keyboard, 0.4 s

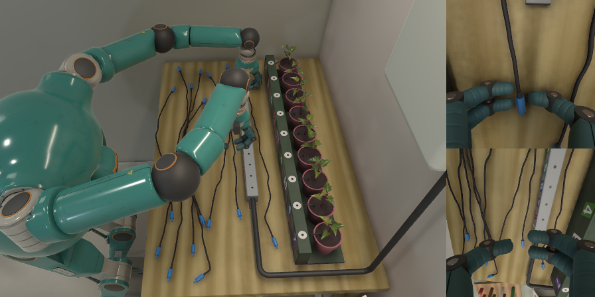R 19 834 662, -2 100 -5, 98 3 21, 18, tips 0 -18 129, 12 17 131, -12 17 131. L 79 1010 1105, -3 100 4, -100 -3 0, 17, tips 0 18 129, 12 -16 129, -12 -17 130. Base. Camera 1009, 0 78 62, 100 1 0

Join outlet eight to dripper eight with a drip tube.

R> x1 L> x12 thumb 0 -7 1 index 0 7 0 middle 0 8 1
